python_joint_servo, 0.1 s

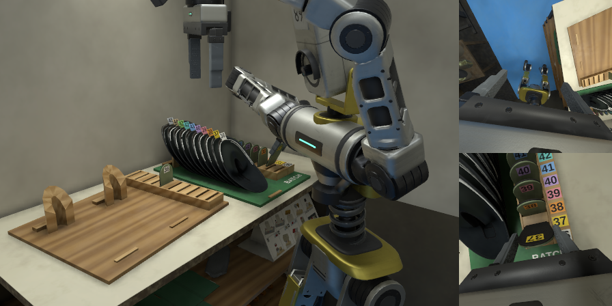R joints 151 71 52 110 106 84 -132, -130 -597 128, 26 -44 -86, -87 -50 0, 69. L joints 156 6 -130 55 157 -111 37, 395 84 532, 0 0 -100, 0 -100 0, 110. Torso joints 458. Base. Camera 618 788 628, -34 -89 -31, -93 36 1
right.servo_j([2.635, 1.244, 0.909, 1.915, 1.843, 1.470, -2.301])
right.gripper.move(0.069)
left.servo_j([2.726, 0.102, -2.273, 0.964, 2.736, -1.941, 0.654])
left.gripper.move(0.110)
torso.move(0.458)
base.move(0.000, 0.000, 0.000)

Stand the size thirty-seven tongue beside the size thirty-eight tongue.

right.servo_j([2.638, 1.247, 0.909, 1.922, 1.854, 1.474, -2.315])
right.gripper.move(0.059)
